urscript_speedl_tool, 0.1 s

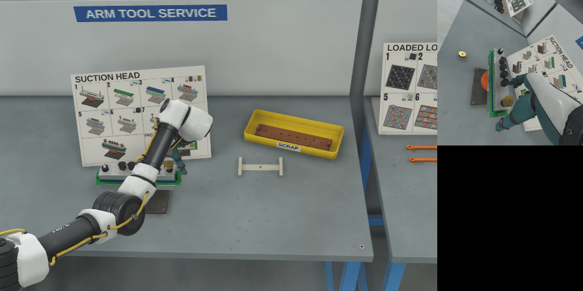R -205 1225 1170, -1 100 0, -84 -1 54, 93, tips 15 -7 124, 23 101 125, 7 101 126, -10 40 66, -21 39 59. Base. Camera 1379, -3 70 71, 100 5 0

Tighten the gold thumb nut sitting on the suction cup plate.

speedl(in_tool([-0.002, 0.003, 0.002, 0.00, 0.00, 0.00]), a=5)
rq_move(19)
set_thumb([0.001, 0.041, -0.003])
set_index([-0.001, -0.049, 0.000])
set_middle([0.000, -0.042, 0.000])
set_ring([0.000, 0.000, 0.000])
set_little([0.000, 0.000, 0.000])
set_base([0.000, 0.000, 0.00])
